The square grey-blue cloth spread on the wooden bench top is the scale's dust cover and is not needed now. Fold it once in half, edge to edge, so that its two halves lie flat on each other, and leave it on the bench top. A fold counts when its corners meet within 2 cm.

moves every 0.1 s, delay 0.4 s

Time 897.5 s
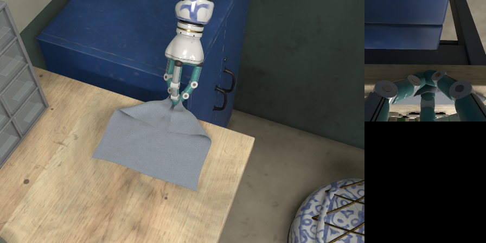C553 R499689409480582446567471432000t500494648i507501649m495507649e564595469

R500487496t500482499i519513499
R500487497501500500500i509506500m491505500
R499487496e477459488
R499486495502500500500e474452481
R496484495503501499500e474454477
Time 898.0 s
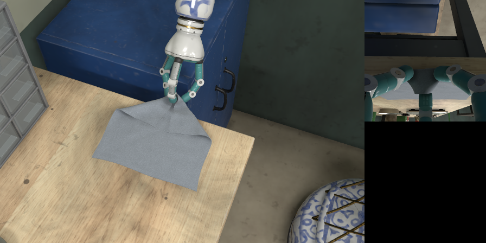C553 R499685408480582446567471432039t500471647i523513647m477514646e563591469

R496482496504501499500e478454474
R494480495e480458473
R493481485505500499500e481464465
R489480471507500498500e480468454
R485484456508500497500e477476445
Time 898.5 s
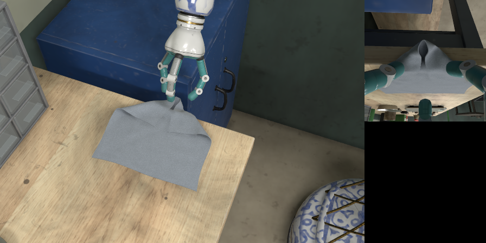C553 R499681406481582446567471432058t500463646i532519647m468519646e558579466

R484492448508500497500e477487443
R483500446508500497500e476499444
R482507446507500497500e479509449
R483512450506500498500e482520454
R484515457
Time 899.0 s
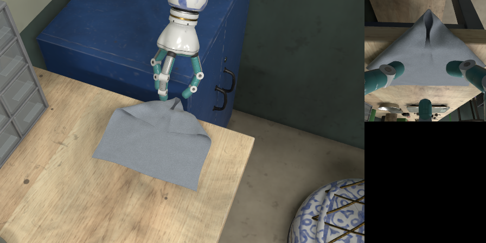C553 R495673399482586452566474429058t500463646i532519647m468519646e551565451

R487514468
R493510481
hold
hold
R500499500
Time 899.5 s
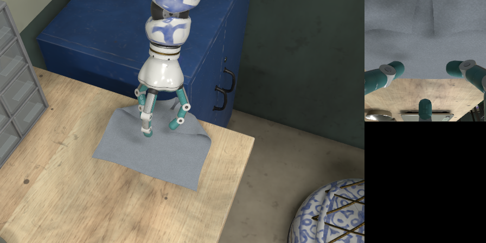C553 R487677377486590460565478428058t500463646i532519647m468519646e541570428

hold
hold
hold
hold
R501498501
hold
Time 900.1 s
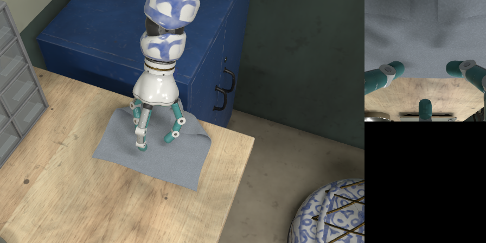C553 R485679374485590460565479427058t500463646i532519647m468519646e541572426

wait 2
R501507499
R501515499
R501518499
R501517500
R502513499
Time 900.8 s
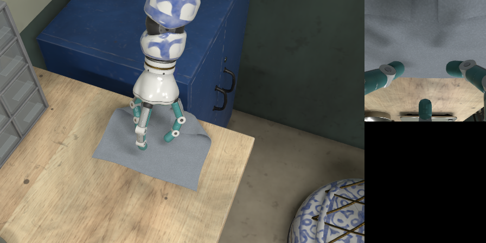C553 R485679374485590460565479427058t500463646i532519647m468519646e541572426

R503510501
R504506506
R506503513
R508502519
R509502523t500499501
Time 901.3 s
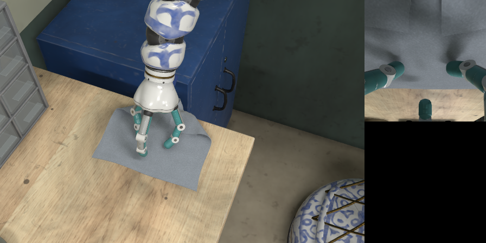C553 R485685374485590460565478427058t500463646i532519647m468519646e541578426

R510501523t500498501i503499500
R510501523
R508501516t500496501i504498500
Rt500496502
Rt500495502i504498501
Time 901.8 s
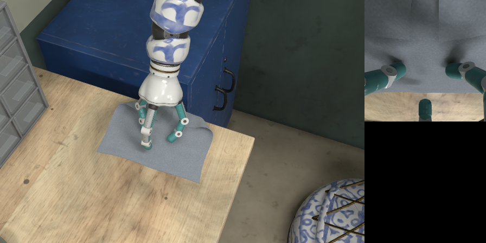C553 R488686380485590460565479427055t500466646i529519646m468519646e542578430

Ri504499501
Rt500495501
Rt500494501i504500501
hold
hold
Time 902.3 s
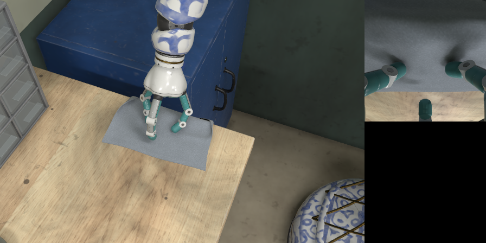C553 R489686385484590460565479427056t500465647i531518646m468519646e544577436

Rt500493501
hold
Ri505501501
Rt500493501
hold
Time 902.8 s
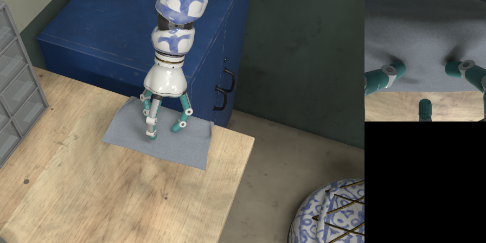C553 R489686385485590460565479427056t500465647i531518646m468519646e544576436

hold
hold
hold
hold
hold
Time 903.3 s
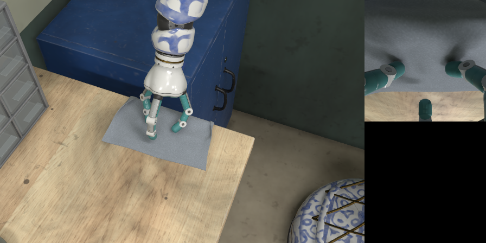C553 R490686385485590460565479427057t500463646i531518646m468519646e544576436

R499502493e495500493
R496502486i505502501e493502487
R493502478t500494501i505502502
R492503473t500498501i501501501m501500500
R491503470t500505499i493497499m506497499
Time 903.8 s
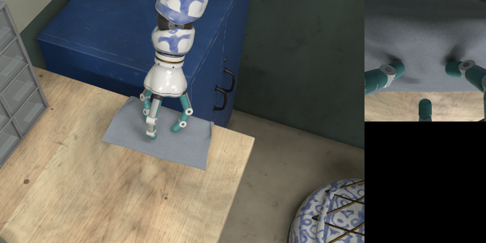C553 R490686385485591460565479427057t500463646i532518646m468519646e544576436

R491503468t500512498i487494497m511493497
R490503468t500515496i483491494m515491495
R491501469t500510498i489494497m510494497
R492500472t500493502i508505503m491505503
R492498475i513508504
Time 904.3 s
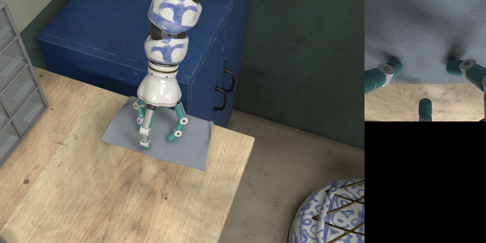C553 R486686377485591461565479427056t500462646i531517646m470517646e541577429

R494498482
Rt500494502
Rt500495501i502501500
hold
R501502499t500495501
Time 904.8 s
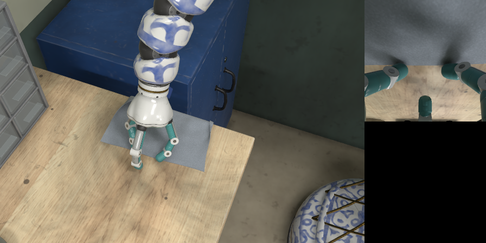C553 R482686365485591460565479427051t500466646i529517646m471516646e540582419

hold
hold
hold
Rt500495501
hold
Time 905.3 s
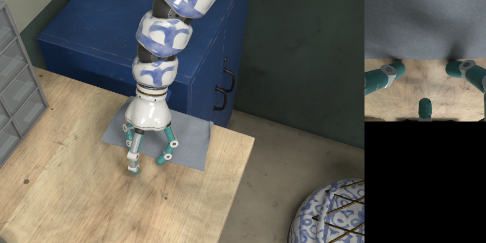C553 R482686364485591460565479427057t500464646i532518646m468518647e540583417

Ri501500501
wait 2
R506496501503498499500t500495501
R510491504506497498500
R512488510512497496500
R511489517516498494500t500502500
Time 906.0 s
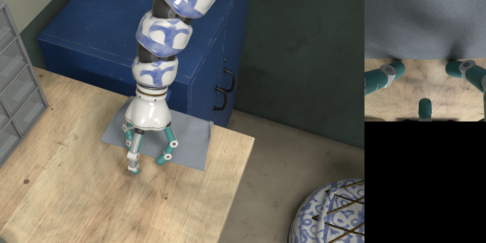C553 R481686364485591460565479427057t500464647i532518647m468518647e540583417

R510492522520499493500t500504499i500500499
R511500525522500492500
R511505525522500492500
R508508523521500493500
R506509518516500495500
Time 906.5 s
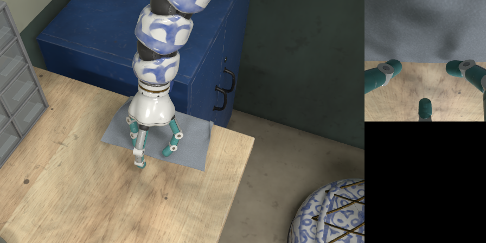C553 R485683368490595472567485427060t500460647i532518647m468518647e538574413

R504509510
R503509505
R501506502
R501504500
R501502500
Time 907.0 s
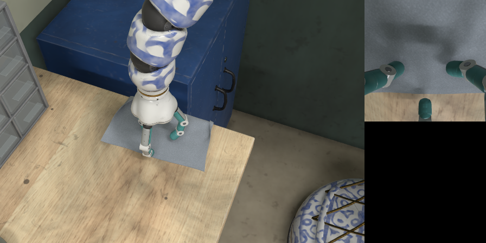C553 R488686378500600498566498425058t500463646i532518646m468518647e538575402

Re500502498
hold
Rm499501500
Ri499500500
hold
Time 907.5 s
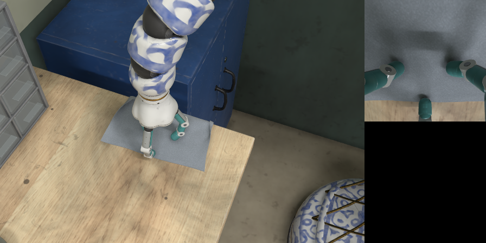C553 R489688378500600500566500425058t500463646i532518646m469518646e539579401

Ri499500501
Rt500505500i496498500m503498500
R502501500
Ri496497500
R502501501t500505500i496497500m503498500
Rm503498500
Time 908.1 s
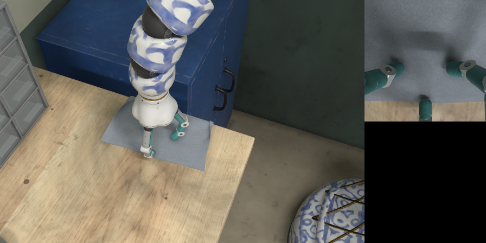C553 R489688379500600500566500425058t500463646i532519646m468519646e539579400

R502501502t500505500i496498500
Rt500505500i497498500m503498500
R502501502i497498500
Rt500504500i497498500m503498500
R502501501t500504501i497498501m498501501
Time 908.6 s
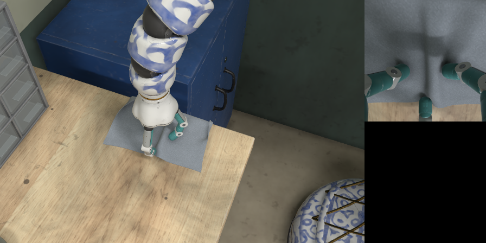C553 R489688379500600500566500425045t500471646i526515646m472516646e539578401

R502501501t500504501i497498501
R502501502t500505500i497498500
Rt500506500i496497500
Rt500506500i496497500
R502501501t500505500i496497500
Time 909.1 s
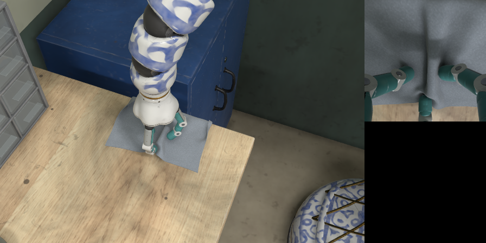C553 R489688380500600500566500425037t500477647i522513646m474515646e538577401

Rt500505500i496497500
Rt500505500i496497500
Rt500505500i496498500
Rt500505500i496498500
Rt500505500i496498500
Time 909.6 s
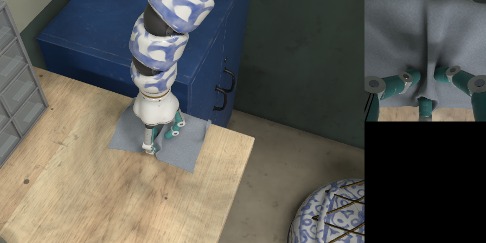C553 R489688380500600500566500425029t500485647i517510646m472516646e538577401

Rt500505500i496498500
Rt500505500i496497500
Rt500505500i496497500
Rt500506500i495497500
R502502500t500503499i497498499m502499500
